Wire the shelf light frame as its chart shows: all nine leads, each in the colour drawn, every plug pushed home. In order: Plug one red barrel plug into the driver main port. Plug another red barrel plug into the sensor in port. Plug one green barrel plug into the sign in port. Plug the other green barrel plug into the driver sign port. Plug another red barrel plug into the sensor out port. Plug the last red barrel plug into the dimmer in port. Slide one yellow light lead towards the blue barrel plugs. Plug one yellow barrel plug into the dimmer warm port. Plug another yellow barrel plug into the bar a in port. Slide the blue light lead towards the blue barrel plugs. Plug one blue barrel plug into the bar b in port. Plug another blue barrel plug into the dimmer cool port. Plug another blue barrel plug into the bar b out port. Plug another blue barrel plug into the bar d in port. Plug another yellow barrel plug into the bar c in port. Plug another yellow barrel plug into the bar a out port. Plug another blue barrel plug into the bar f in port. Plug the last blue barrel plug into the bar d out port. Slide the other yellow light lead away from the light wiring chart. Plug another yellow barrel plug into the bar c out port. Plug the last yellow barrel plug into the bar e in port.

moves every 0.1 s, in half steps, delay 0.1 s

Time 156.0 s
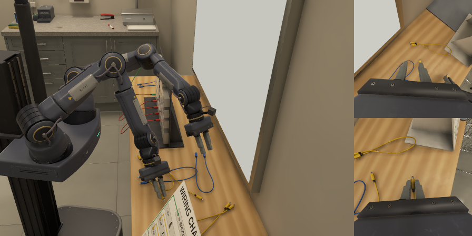C532 R492732477533583455415506448011e442615528 L537696500533586461428496431029e473629586

R419472544520464487500e424560618 L470600472497486490500e500514456
R442478535516470488500 L471598482496490488500e498512458
R461486522513478492500 L471594484496492488500e496514456
R481494511508488497500 L478570489499494492500e494512460
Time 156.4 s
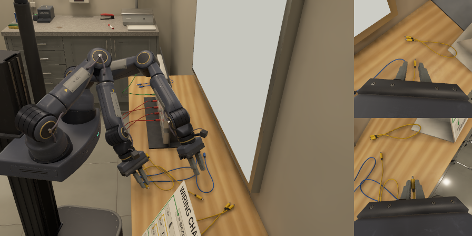C532 R476725486549584477431521431011e425624554 L531716492540584464436498423029e473633575

L485546494499496494500
L492522497
hold
hold
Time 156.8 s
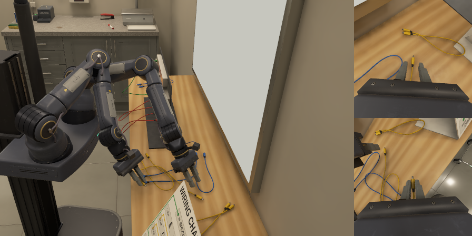C532 R474725487551584482435524428011e425625555 L528728490545582465438500421029e472635568

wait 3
R496500501
R496500503
hold
R498500500
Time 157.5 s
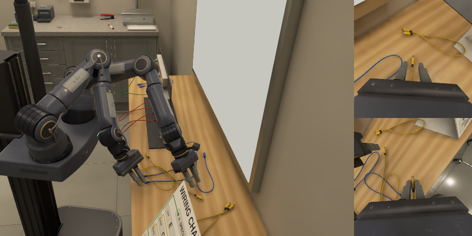C532 R474725487551584482435524428011e425625555 L528728490545582465438500421029e472635568

hold
L498500500
L504512497
L509528493
L510540488
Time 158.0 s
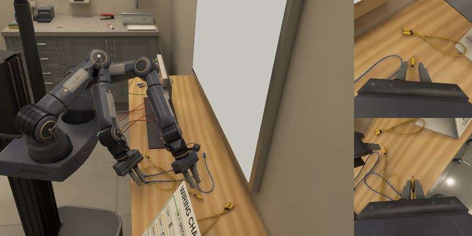C532 R474725487551584482435524428011e425625555 L529730490545582465438500421029e473636568

L512546486500502500500
L510538488
L507530493
L503522495
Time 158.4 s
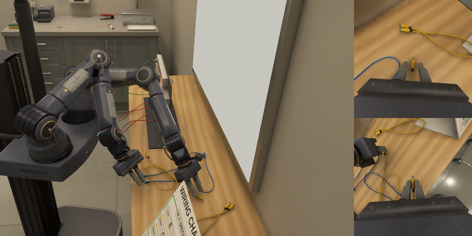C532 R474725487551584482435524428011e425626555 L531738487544582464437500422029e474645565

L501520496
L502510498
hold
hold
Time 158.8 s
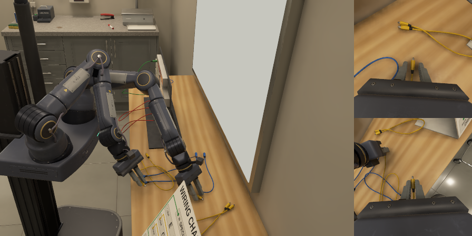C532 R474725487551584482435524428011e425625555 L532742487544582464437500422029e474649564

L498498500500500498470
hold
hold
hold
